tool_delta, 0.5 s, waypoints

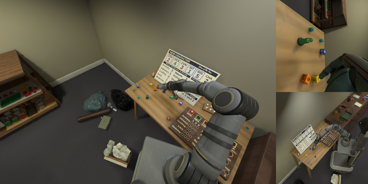R 186 644 522, 14 86 49, -96 0 28, 20, tips 12 17 104, 12 62 105, 5 36 62. Base. Camera 1483, 0 80 61, 100 0 0

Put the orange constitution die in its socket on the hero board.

R506537544477471471501t500500500i500500500m500501499 B500500500
